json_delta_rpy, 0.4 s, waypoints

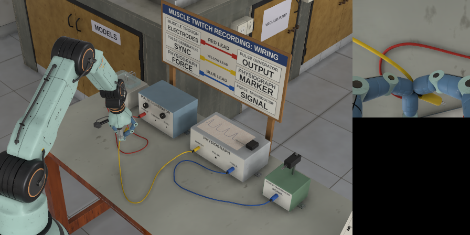R 529 234 58, 19 4 -98, 72 68 16, 2, tips 0 -6 133, 9 6 134, -9 4 132. Base. Camera -454 -1027 1308, 57 57 -59, 71 -71 1

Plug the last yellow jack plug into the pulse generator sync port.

{"arm": {"position": {"x": 53.9, "y": -28.7, "z": -1.7}, "rotation": {"roll": -0.7, "pitch": -4.0, "yaw": -28.0}, "grip": 0.00, "thumb": {"thumb_x": 0.0, "thumb_y": 5.0, "thumb_z": -4.0}, "index": {"index_x": -7.0, "index_y": -5.0, "index_z": -5.0}, "middle": {"middle_x": 5.0, "middle_y": -1.0, "middle_z": -3.0}}, "base": {"forward": -0.1, "left": 0.0, "turn_left": 0.0}}
